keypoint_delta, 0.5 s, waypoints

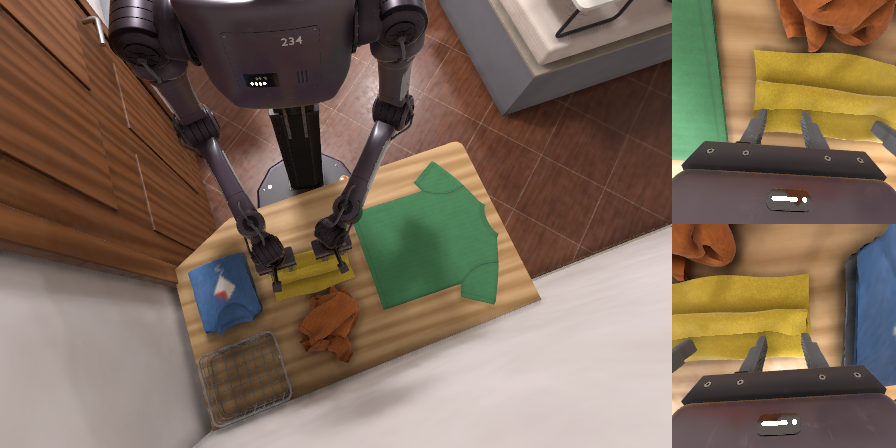R -160 1116 157, 3 99 -10, -95 0 -30, 49. L 2 1117 205, 3 99 -10, -95 0 -30, 49. Base. Camera 1159, 1 96 26, 100 -1 0

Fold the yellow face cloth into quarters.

R476512549516487447515487449 L494512554513486445514487442 B500500500
